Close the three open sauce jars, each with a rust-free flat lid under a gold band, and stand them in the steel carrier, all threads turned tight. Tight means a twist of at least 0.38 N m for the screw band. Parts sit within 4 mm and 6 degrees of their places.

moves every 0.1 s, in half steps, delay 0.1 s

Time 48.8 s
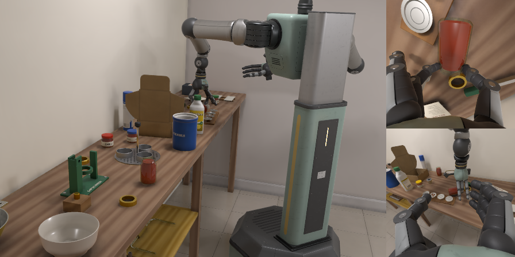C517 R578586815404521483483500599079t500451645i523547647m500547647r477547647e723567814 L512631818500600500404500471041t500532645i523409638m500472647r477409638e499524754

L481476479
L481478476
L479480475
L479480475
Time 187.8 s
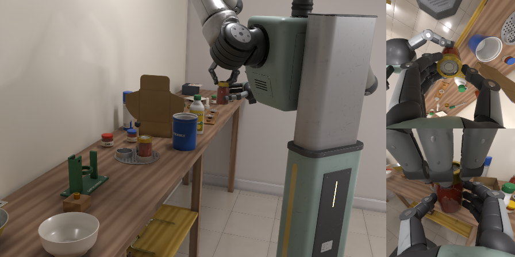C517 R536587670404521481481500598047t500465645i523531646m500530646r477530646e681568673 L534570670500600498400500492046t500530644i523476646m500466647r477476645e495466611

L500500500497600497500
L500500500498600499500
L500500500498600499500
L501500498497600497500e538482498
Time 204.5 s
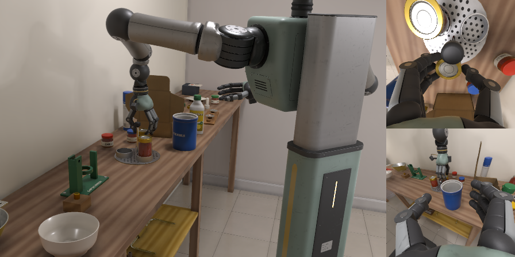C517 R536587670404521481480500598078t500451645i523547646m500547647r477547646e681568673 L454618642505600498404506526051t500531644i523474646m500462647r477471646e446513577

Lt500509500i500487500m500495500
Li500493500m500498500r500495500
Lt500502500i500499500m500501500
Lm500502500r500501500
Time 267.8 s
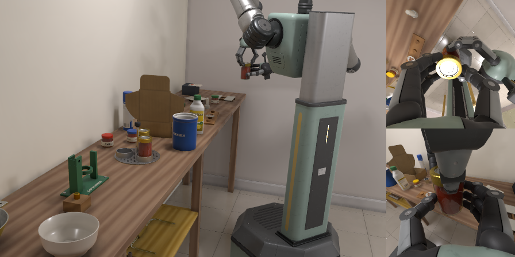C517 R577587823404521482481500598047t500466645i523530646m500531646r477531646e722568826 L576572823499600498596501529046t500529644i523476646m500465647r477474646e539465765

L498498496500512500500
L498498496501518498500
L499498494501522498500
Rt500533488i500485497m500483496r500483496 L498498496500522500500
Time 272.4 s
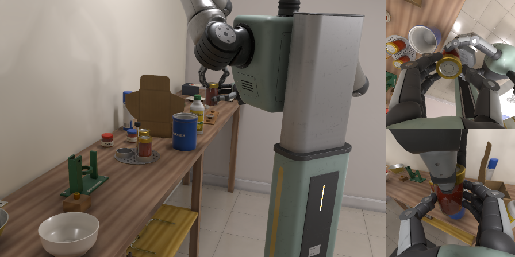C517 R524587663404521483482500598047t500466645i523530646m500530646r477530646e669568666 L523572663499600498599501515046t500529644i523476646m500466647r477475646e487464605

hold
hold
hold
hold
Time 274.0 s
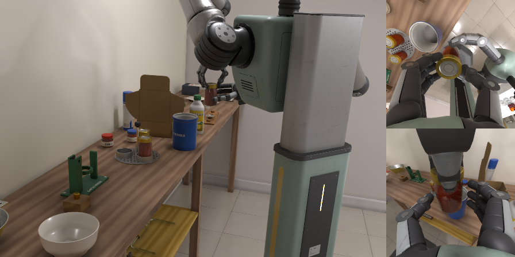C517 R524586663404521482482500598071t500454645i523543647m500543647r477543647e669568666 L521572663500600498597501525046t500529644i523476647m500465647r477474646e485465604

L428496467500488500500
L413496458500478500500
L402498446500470500500e426512442
L398498438502464501500e410532437
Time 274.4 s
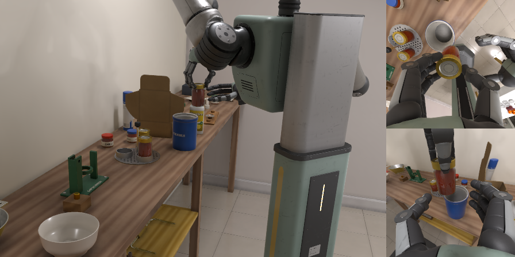C517 R524587663404521482482500598078t500451645i523547647m500547647r477547646e669568666 L503572655500600499593501537046t500529644i523476647m500465647r477474646e470466592

L397500436502460501500e405546430
L395500435500458500500e414550425
L395500435499458502500e432540422
L395498435500460503500e451528418
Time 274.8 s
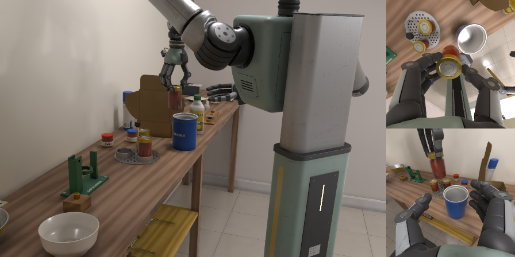C517 R524587663404521482482500598078t500451645i523547647m500547647r477547646e669568666 L482573643500600499580500561046t500529644i523476647m500465647r477474646e454473579

L397498434500460503500e460524416
L397498434500458500500e467526417
L395500435500458500500
L397502439500460503500
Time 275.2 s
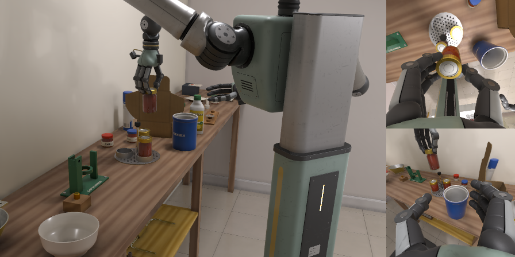C517 R524587663404521482482500598078t500451645i523547647m500547647r477547646e669568666 L459573629500600500557500582046t500529644i523476647m500465647r477474646e444480560

L414516448500466503500
L430536456500472500500
L456564472499482502500
L477588487500490503500e479554504
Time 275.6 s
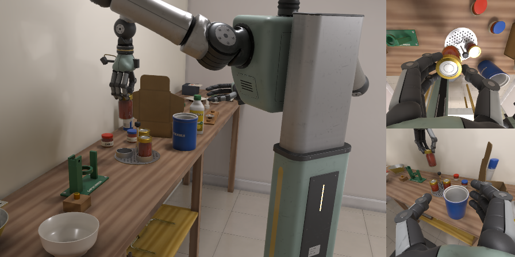C517 R523587662404521482482500598078t500451645i523547647m500547647r477547646e669568666 L439578618501600500533499594046t500529644i523476647m500465647r477474646e439489546

L494598495e477566512
L500592497e481560513
L503566500e487548513
L504540498500500500500
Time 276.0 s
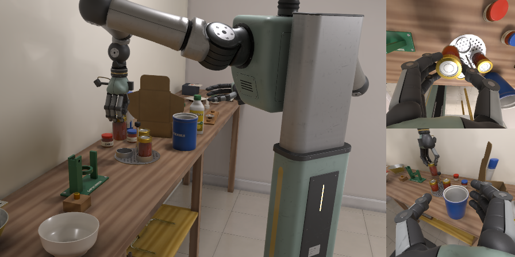C517 R523587663404521483482500598078t500451645i523547647m500547647r477547646e669568666 L436599616500600500529500596046t500529644i523476647m500465647r477474646e434502547

L504516501
hold
L503494500
hold
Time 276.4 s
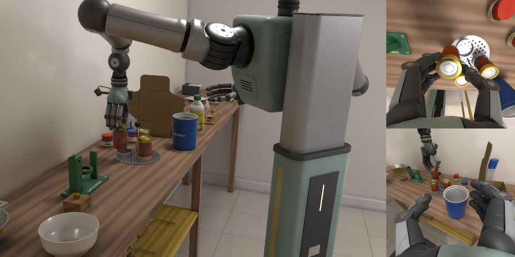C517 R523587663404521482482500598078t500451645i523547647m500547647r477547646e669568666 L436605616500600500529500596046t500529644i523476647m500465647r477474646e433506548

hold
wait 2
R504498501 L504492501
hold
L504494501
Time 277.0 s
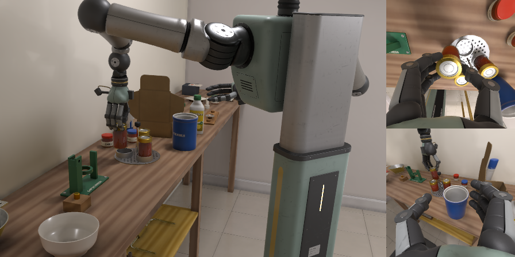C517 R524587663404521482482500598078t500451645i523547647m500547647r477547646e669568666 L436605616500600500529500596046t500529644i523476647m500465647r477474646e433506548

hold
hold
L503496505
L505498517499500502500
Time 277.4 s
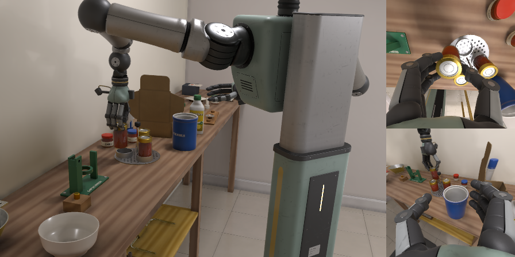C517 R524587663404521482482500598078t500451645i523547647m500547647r477547646e669567666 L436605616500600500529500596046t500529644i523476647m500465647r477474646e433506548

L505500532496500502500
L506502543494500501500
L508506548494500501500
L508512540
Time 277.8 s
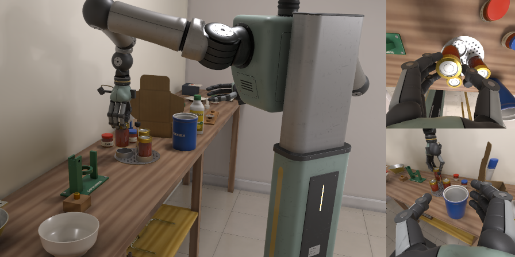C517 R524587663404521483482500598078t500451645i523547647m500547647r477547646e669567666 L437606624500600497529503596046t500529644i523476647m500465647r477474646e434504558

R503498497 L506520528499500502500
L503524513499500502500
L502526504e497526513
L500526500
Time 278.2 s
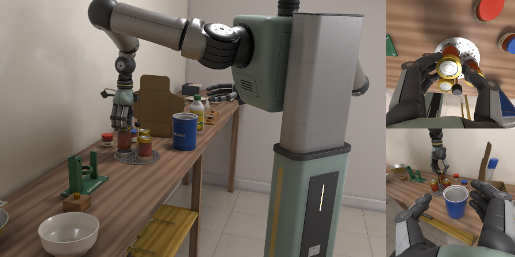C517 R524587663404521482482500598078t500451645i523547647m500547647r477547646e669567666 L438612630499600495529505596046t500529644i523476647m500465647r477474646e435505567

L501524498
L501518498
L501512498
L501506498
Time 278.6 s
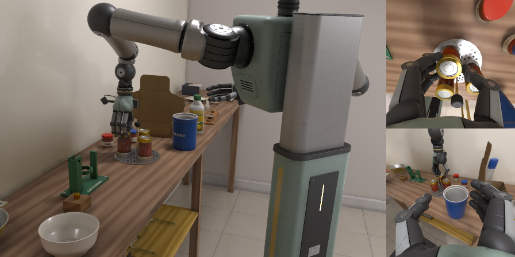C517 R524587663404521482482500598078t500451645i523547647m500547647r477547646e669567666 L438618630499600495529505596046t500529644i523476647m500465647r477474646e434510569

hold
hold
Lt500477492i500510497m500518496r500513496
Lt500492498i500504499m500506499r500504499
Lt500501500i500499500m500499500r500499500
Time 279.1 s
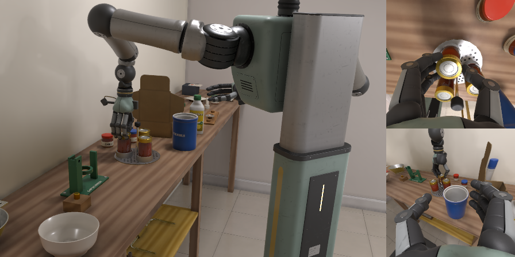C517 R524587663404521482482500598078t500451645i523547647m500547647r477547646e669567666 L438618630499600495529505596046t500529644i523476647m500465647r477474646e434510569

hold
Li500499500m500499500
Lt500500499i500499500r500499500
Lt500502500i500497500m500497500r500497500
Lt500507500i500490500m500493500r500491500
Lt500509501i500484500m500492500r500487500
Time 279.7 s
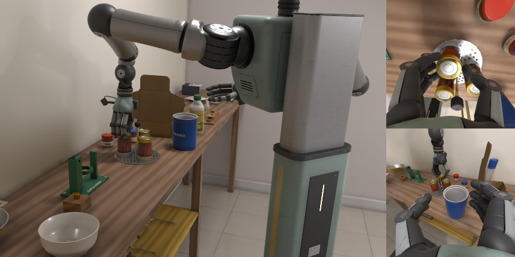C517 R524587663404521482482500598078t500451645i523547647m500547647r477547646e669568666 L438618630499600495529505596053t500533644i523473647m500462647r477471646e434510569

Lt500507501i500489500m500496500r500491500
Li500495499m500500499r500496500
Lt500501500m500502500
Lt500503500i500498500m500499500r500498500
L501486498t500506500i500495500m500495500r500495500
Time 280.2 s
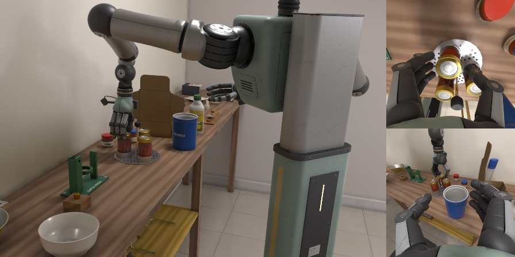C517 R524587663404521482482500598078t500451645i523547647m500547647r477547646e669568666 L438618630499600495529505596064t500540645i523461646m500458647r477461647e434510569

L501470498t500509500i500491500m500492500r500491500
L504446498t500511500i500490500m500490500r500489500
L506424499t500510500i500491500m500491500r500490500
L514412499i500494500m500495500r500494500
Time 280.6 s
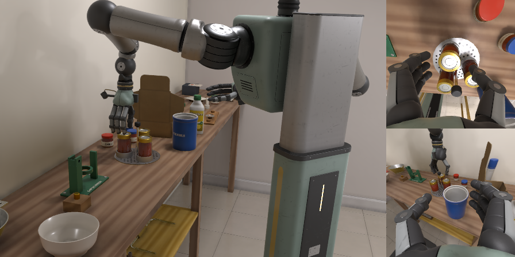C517 R524587663404521482482500598078t500451645i523547647m500547647r477547646e669568666 L438609630499600495529505596082t500549645i523452647m500449647r477451647e434508567

L526408500m500499500
L538410500m500501500e516446500
L548412501e522436505
L550420502e522442508
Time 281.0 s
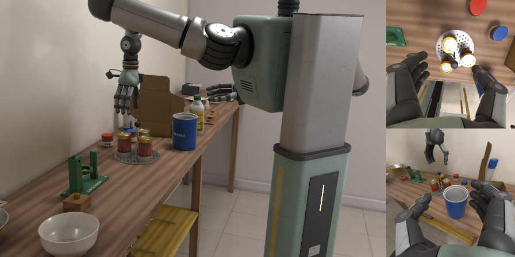C517 R524587663404521482482500598078t500451645i523547647m500547647r477547646e669568666 L444590630499600495529505596089t500553645i523448647m500446647r477447647e436498564

L547430502e525444507
L536450501e521458506
L521468499
L508486499
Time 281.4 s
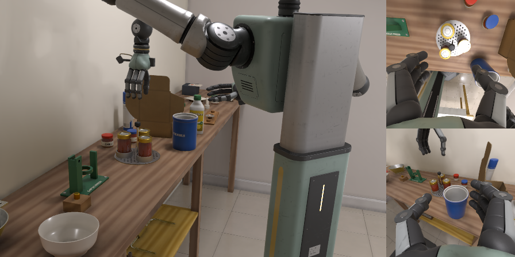C517 R524587663404521482482500598078t500451645i523547647m500547647r477547646e669568666 L453576631498600495529505596090t500554645i523447647m500446647r477447647e441487564

hold
hold
hold
hold
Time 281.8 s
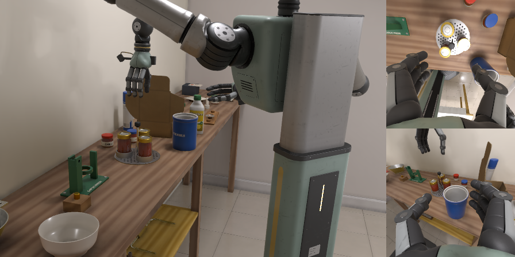C517 R524587663404521482482500598078t500451645i523547647m500547647r477547646e669568666 L454576631499600495529505596090t500554645i523447647m500446647r477447647e441486564

L503502497
hold
L500500497
hold
hold
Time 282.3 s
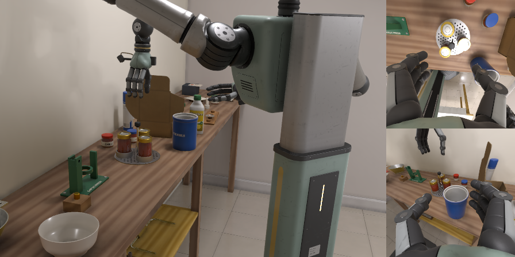C517 R524587663404521482482500598078t500451645i523547647m500547647r477547646e669568666 L454576631499600495529505596090t500554645i523447647m500446647r477447647e441486564

hold
hold
hold
hold
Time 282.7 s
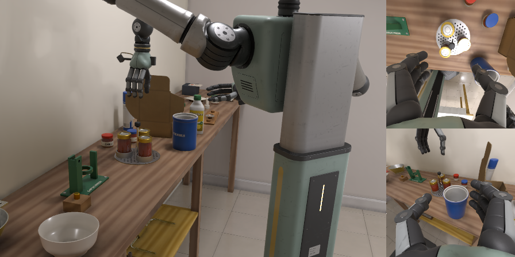C517 R524587663404521482482500598078t500451645i523547647m500547647r477547646e669568666 L454576631499600495529505596090t500554645i523447647m500446647r477447647e441486564

hold
hold
hold
hold
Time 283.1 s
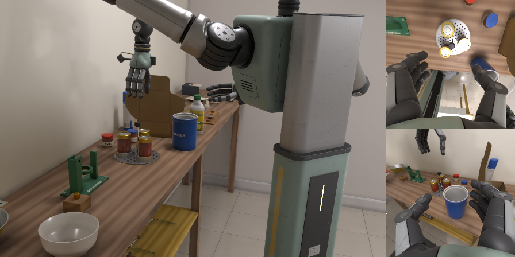C517 R524587663404521482482500598078t500451645i523547647m500547647r477547646e669568666 L454576631499600495529505596090t500554645i523447647m500446647r477447647e441486564

done
